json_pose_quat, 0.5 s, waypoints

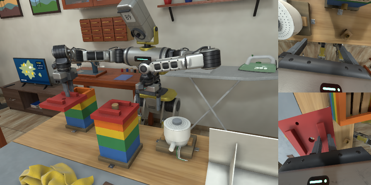R 533 -193 274, 0 0 -100, -99 -10 0, 20. L 330 140 171, 0 0 -100, -5 -100 0, 110. Base. Camera 1100 568 607, -79 -49 -38, -50 86 -7
{"right": {"position": [0.533, -0.193, 0.274], "rotation": [0.000, -0.742, 0.670, 0.000], "gripper": 0.020}, "left": {"position": [0.330, 0.140, 0.171], "rotation": [0.000, -1.000, 0.023, 0.000], "gripper": 0.110}, "base": [0.000, 0.000, 0.000]}

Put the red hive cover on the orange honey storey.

{"right": {"position": [0.426, -0.266, 0.305], "rotation": [0.001, -0.742, 0.670, -0.003], "gripper": 0.000}, "left": {"position": [0.330, 0.140, 0.172], "rotation": [0.001, -1.000, 0.023, -0.001]}}
